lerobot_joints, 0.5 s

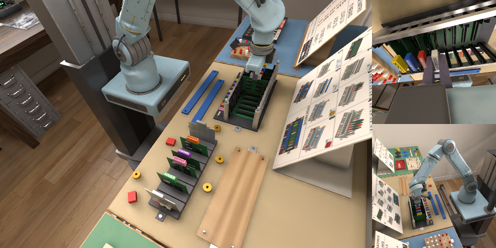R joints 13 31 29 109 -34 52 14, 526 68 106, 0 0 -100, -1 -100 0, 9. Torso joints 459. Base. Camera 630 -546 567, -37 53 -76, 88 46 -11
{"j1.pos": 12.9, "j2.pos": 30.7, "j3.pos": 28.7, "j4.pos": 109.5, "j5.pos": -33.9, "j6.pos": 52.4, "j7.pos": 13.6, "grip.pos": 12, "t1.pos": 459.3, "forward.pos": 0.0, "left.pos": 0.0, "turn_left.pos": 0.0}

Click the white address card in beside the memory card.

{"j1.pos": 12.5, "j2.pos": 32.4, "j3.pos": 27.9, "j4.pos": 110.1, "j5.pos": -34.1, "j6.pos": 49.9, "j7.pos": 14.9, "grip.pos": 0, "t1.pos": 458.6, "forward.pos": 0.0, "left.pos": 0.0, "turn_left.pos": 0.0}
